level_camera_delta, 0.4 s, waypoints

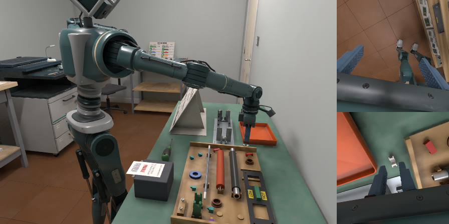R 349 476 938, 0 100 0, -32 0 -95, 25. L -287 263 1549, 0 100 0, 62 0 -78, 110. Base. Camera 532, 0 35 94, 100 1 0

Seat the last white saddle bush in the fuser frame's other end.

R500505501500485500500 B500500500
